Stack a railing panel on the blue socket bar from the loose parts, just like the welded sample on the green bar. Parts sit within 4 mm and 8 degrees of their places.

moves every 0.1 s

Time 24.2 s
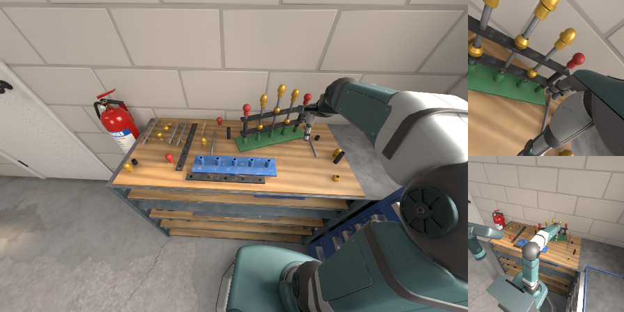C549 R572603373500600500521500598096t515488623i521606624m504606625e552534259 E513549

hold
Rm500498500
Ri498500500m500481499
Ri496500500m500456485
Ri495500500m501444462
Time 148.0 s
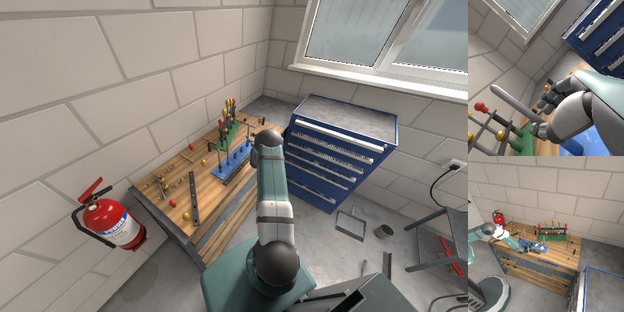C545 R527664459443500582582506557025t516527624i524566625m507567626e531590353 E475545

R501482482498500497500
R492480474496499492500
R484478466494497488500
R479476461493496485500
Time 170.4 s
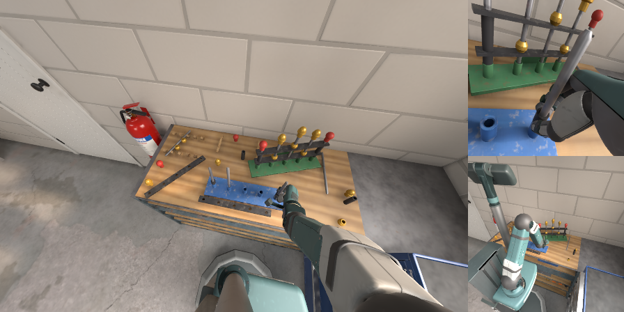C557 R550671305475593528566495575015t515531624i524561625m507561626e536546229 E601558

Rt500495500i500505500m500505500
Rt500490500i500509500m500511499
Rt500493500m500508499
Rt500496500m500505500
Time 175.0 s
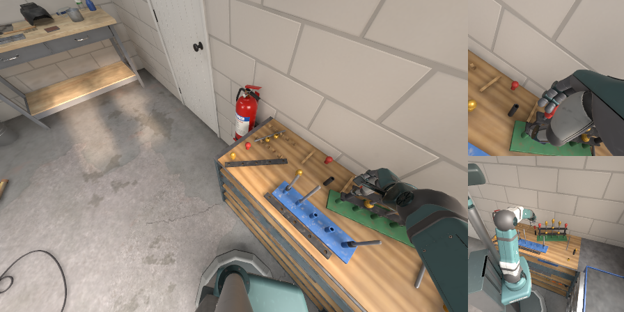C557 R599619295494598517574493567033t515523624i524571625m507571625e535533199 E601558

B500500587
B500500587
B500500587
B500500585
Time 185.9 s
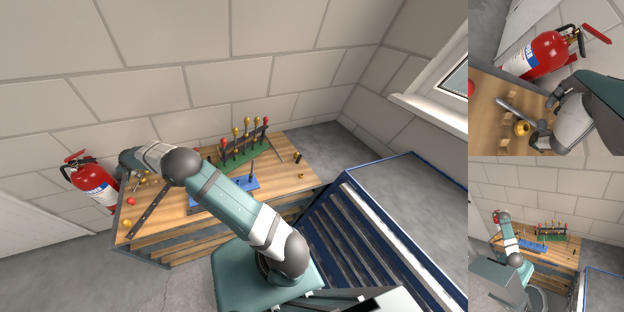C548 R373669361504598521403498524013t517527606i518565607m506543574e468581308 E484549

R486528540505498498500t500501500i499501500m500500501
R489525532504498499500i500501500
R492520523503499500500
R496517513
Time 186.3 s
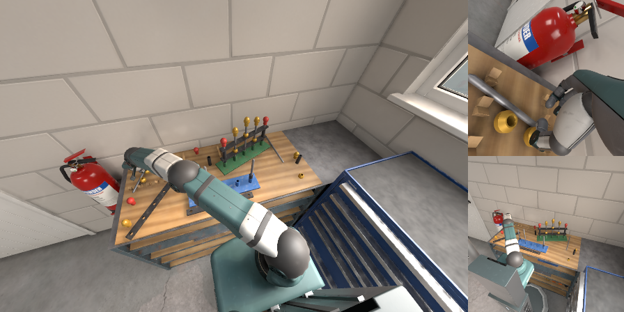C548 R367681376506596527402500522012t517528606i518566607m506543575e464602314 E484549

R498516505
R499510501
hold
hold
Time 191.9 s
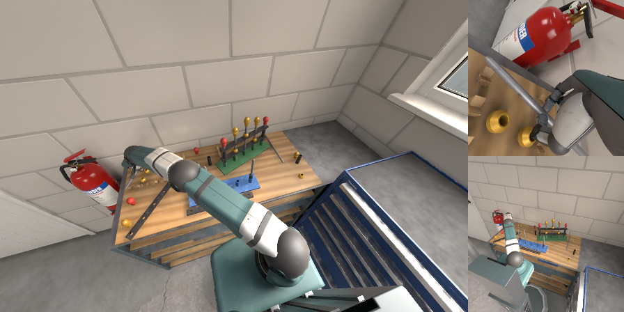C548 R368677376504596527403498523001t520534606i521555608m506545562e465600314 E484549

R510470483496508508500
R514463478494510511500t499505497
R516457475494511512500t500505497i501491494
R517454473493511513500i501492494
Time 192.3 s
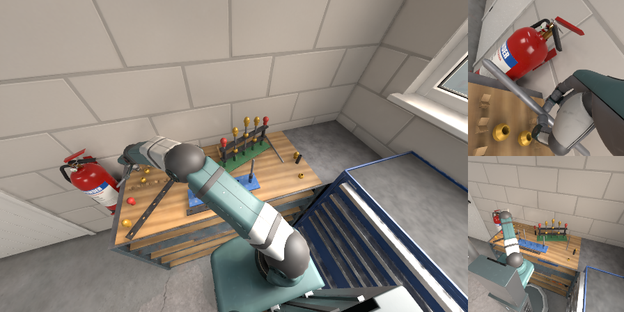C548 R373661367492598519408485537001t519534606i520555608m506545562e471578309 E484549

R518453473492512514500
R518453473491511514500
R517454473491511514500
R517454472491510514500
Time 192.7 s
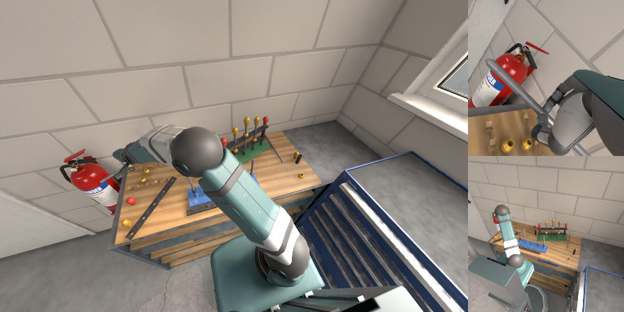C548 R380642355473596510420472554001t519534606i519555608m506545562e483558300 E484549

R517454473490509515500
R517454474490509515500
R517455474490508515500
R517456474490507515500
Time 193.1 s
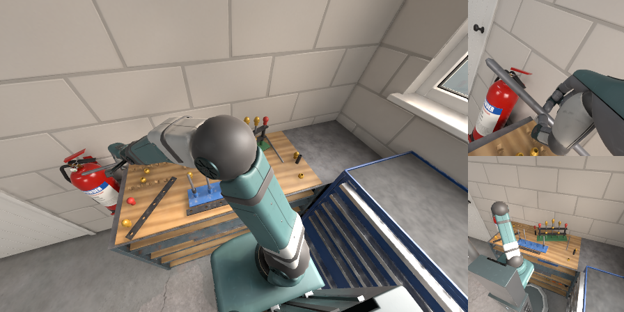C548 R386623344453588502435464567001t519534606i519555608m506545562e497545290 E484549

R517456474489507515500
R518457476489506515500t499504497
R516462479490505513500
R513468483492504512500
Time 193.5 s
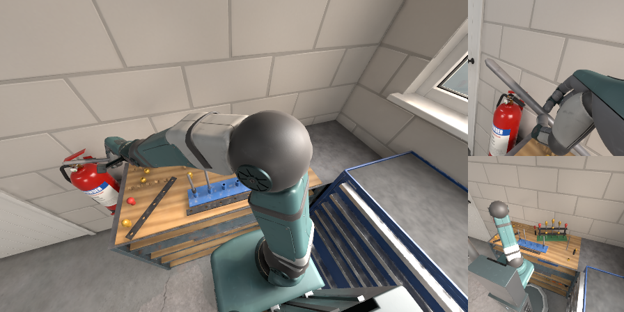C548 R392607335438578495448463577001t519534606i519555608m506545562e512538282 E484549

R509476487494503509500
R506484491495502506500
R503491495
hold
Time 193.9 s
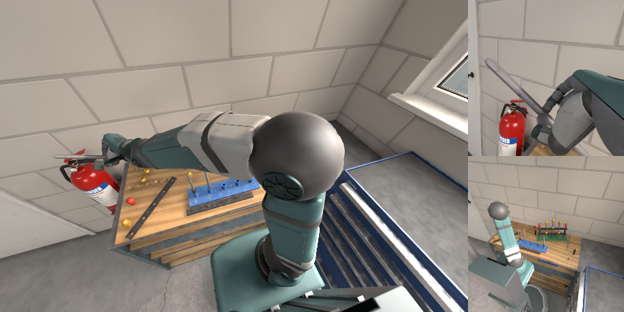C548 R395600331430571492454464581001t519534606i519555608m506545562e518536278 E484549

hold
hold
B496500500
B484500500
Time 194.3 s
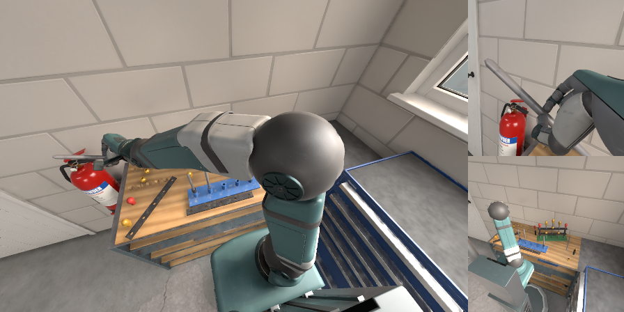C549 R395600331430571492454464581001t519534606i519555608m506545562e518536278 E484549

B471500500
Rt498504498i502491494 B466500500
B474500500
hold
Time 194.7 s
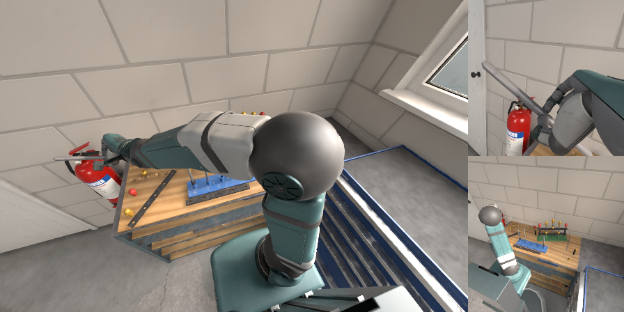C548 R395599332430571492454463581001t518534607i519555608m506545562e517536280 E484549

B499500496
B501500489
B500500481
B500500474
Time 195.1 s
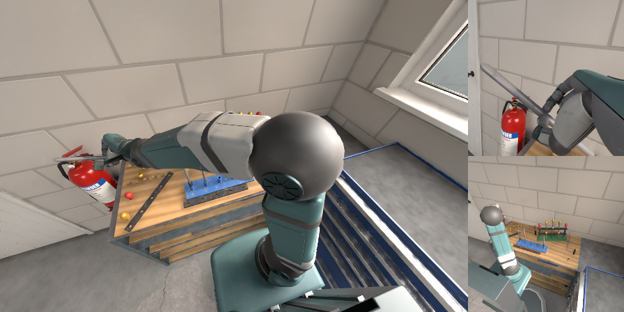C548 R395600331430571492454464581002t518534607i519555608m506545562e517536278 E484549

R501499501 B500500467
B500500460
B500500453
R501499500 B500500448
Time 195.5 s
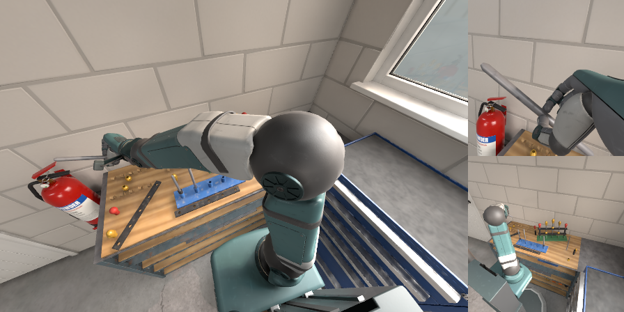C548 R395600332430571492454464581002t518534607i519555608m506545562e517536278 E484549

B500500442
B500500437
B500500432
R501500501 B500500428
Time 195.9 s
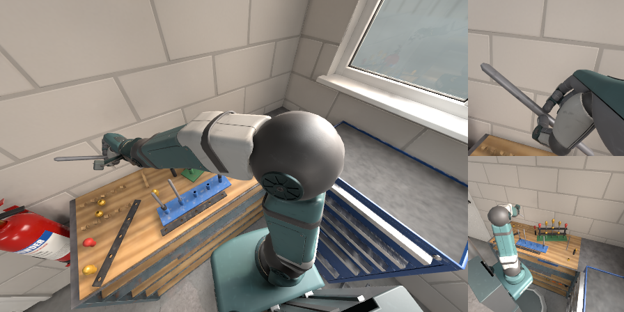C548 R395600332430571492454464581002t518534607i519555608m506545562e517536278 E484549

B500500424
B500500420
B500500418
B500500416
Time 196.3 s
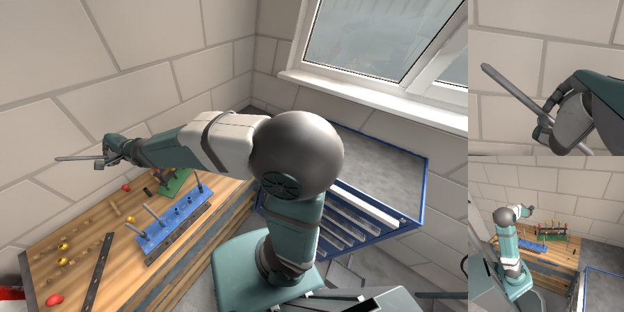C548 R395600332430571492454464581002t518534607i519555608m506545562e517536278 E484549

B500500414
B500500412
B500500413
B500500413
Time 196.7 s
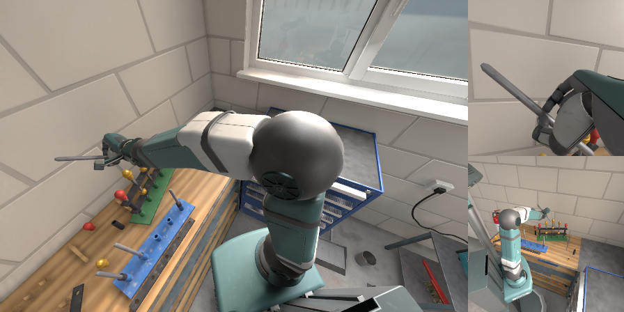C548 R395600332430571492454464581002t518534607i519555608m506545562e517536278 E484549

B500500414
B500500415
B500500417
B500500420
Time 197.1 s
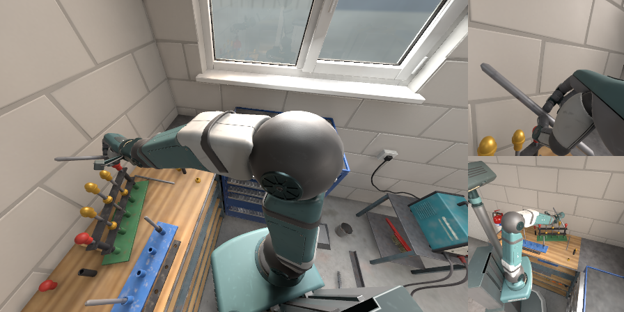C548 R395600332430571492454464581002t518534607i519555608m506545562e517536278 E484549

B500500424
B500500427
B500500432
B500500436
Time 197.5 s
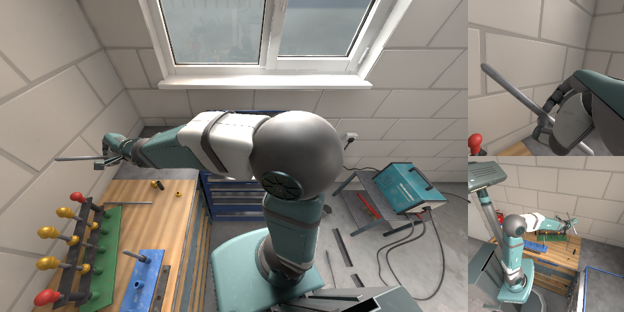C548 R395600332430571492454464581002t518534607i519555608m506545562e518536278 E484549

B500500442
B500500448
R500499499 B500500454
B500500460
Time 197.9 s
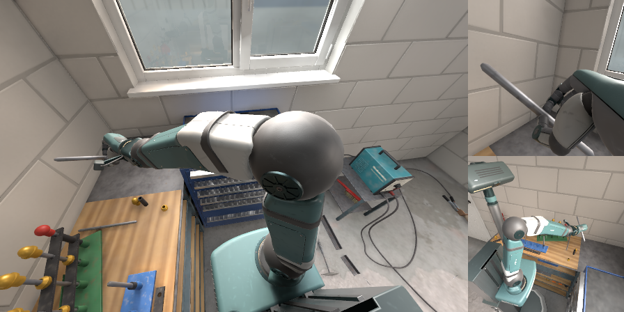C548 R395600331430571492454464581002t518534607i519555608m506545562e517536278 E484549

B500500466
B500500474
B500500481
B500500488
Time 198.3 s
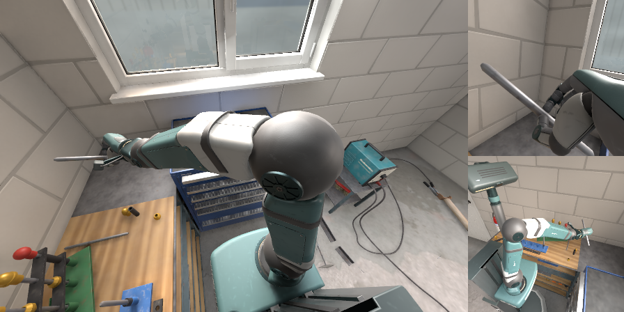C548 R395600331430571492454464581002t518534607i519555608m506545562e518536278 E484549

R500499499
B495500499
B486500501
B475500501
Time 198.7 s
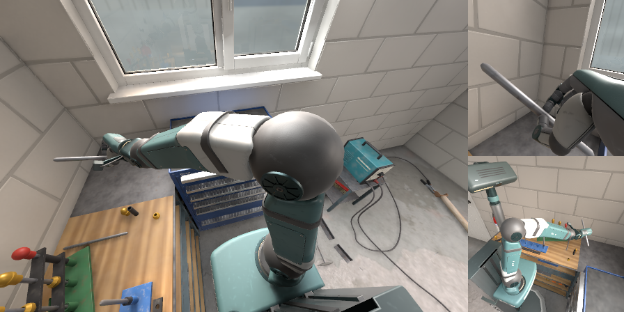C549 R395600331430571492454464581002t518534607i519555608m506545562e518536277 E484549

B466500501
B457500500
B449500500
B442500500
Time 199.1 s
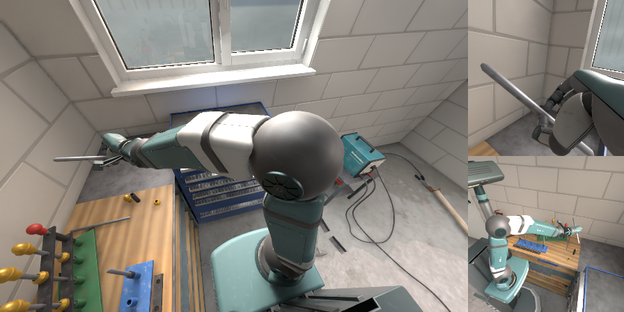C548 R395600331430571492454464581002t518534607i519555608m506545562e517536281 E484549

B437500500
B433500501
B430500501
Rt498504497 B429500500
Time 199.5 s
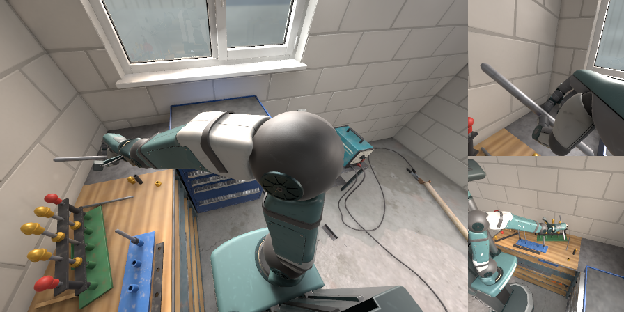C548 R395600331430571492454464581002t518534607i519555608m506545562e517536282 E484549

B430500500
B433500500
B436500500
B442500500
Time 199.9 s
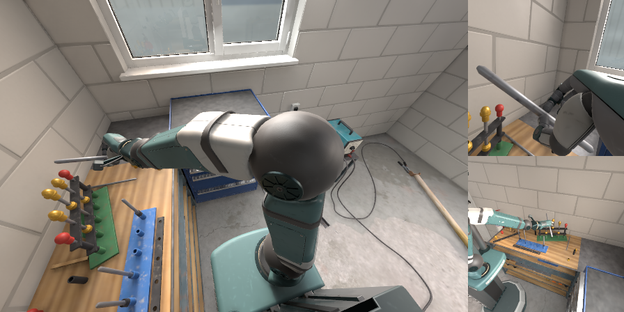C548 R395600331430571492454464581001t517534606i519555608m506545562e518536278 E484549

B449500501
B457500501
B466500500
B475500500
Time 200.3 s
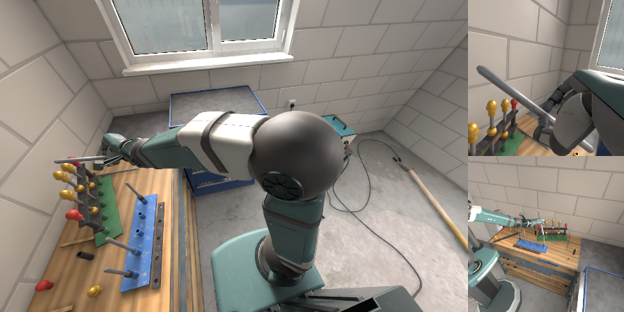C548 R395600332430571492454464581001t517534606i519555608m506545562e517536280 E484549

B486500500
hold
hold
hold
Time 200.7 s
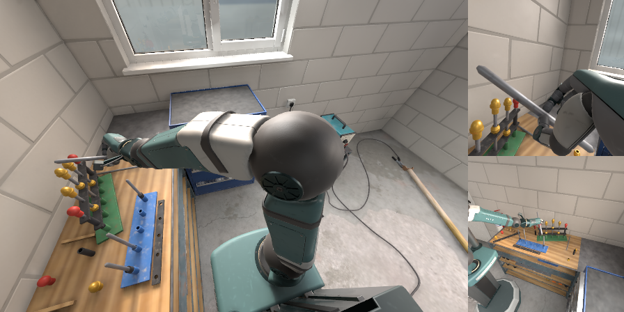C548 R395600331430571492454464581001t517534606i519555608m506545562e518536278 E484549

hold
hold
E512501
E536503
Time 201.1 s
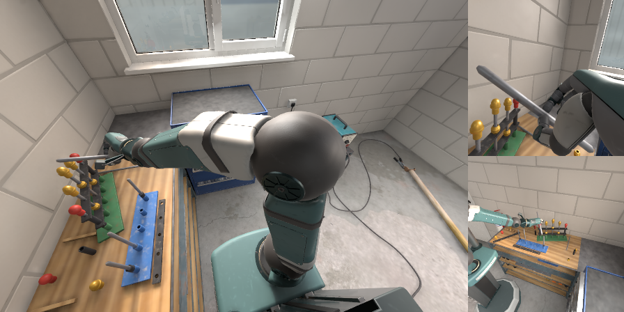C549 R397600334430571494456464582001t517534606i519555608m506545562e519536278 E486549

E569506
E602509
E629511
E646512
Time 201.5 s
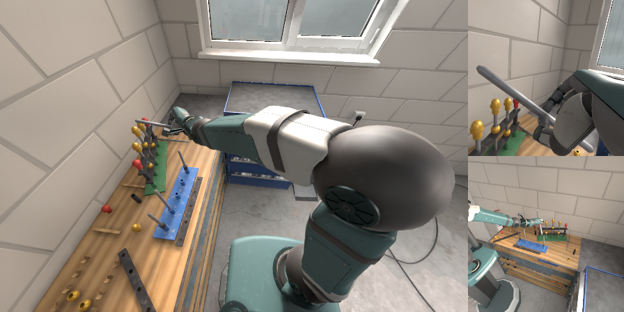C551 R450599368434571523493464593001t517534606i519555608m506545562e538535267 E510551

E651512
E645512
E626511
E598508
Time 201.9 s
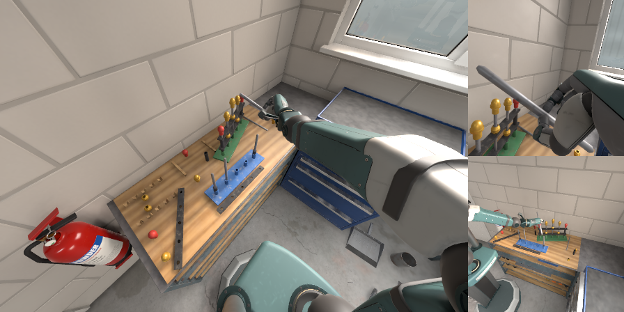C553 R528598375455571554542464583001t517534606i519555608m506545562e552534243 E541553

E562505
hold
hold
hold
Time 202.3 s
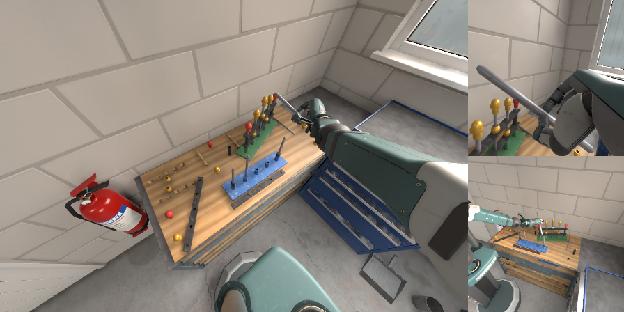C554 R559598366467571562559464572001t517534606i519555608m506545562e553534233 E553554

hold
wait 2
R499504499502501502500
R497510499503501505500
R495517499505502509500
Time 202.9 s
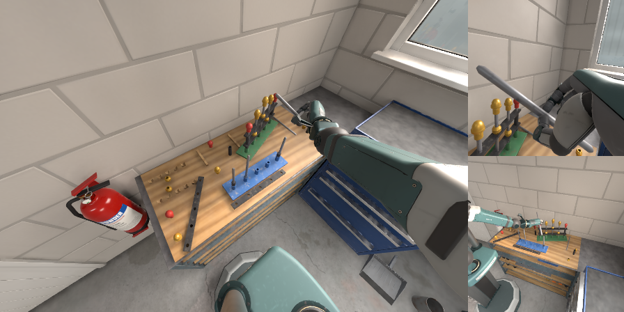C554 R558600366466569564561464571001t517534606i519555608m506545562e553534233 E553554

R493522499507503511500
R492527498509503514500
R491530498509503515500
R490531498509502516500
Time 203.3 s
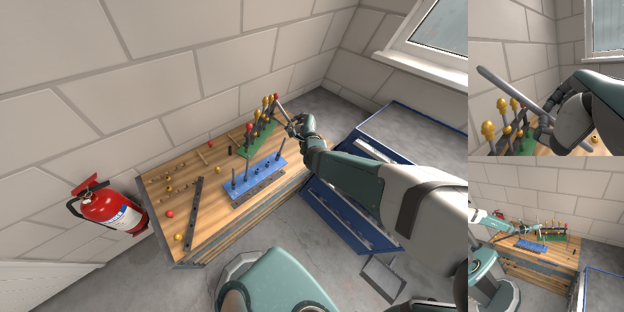C554 R555608366458556572569468565001t517534606i519555608m506545562e554536241 E553554

R490531499509502516500
R491532499509501516500
R491532499509501516500
R491533500509500516500
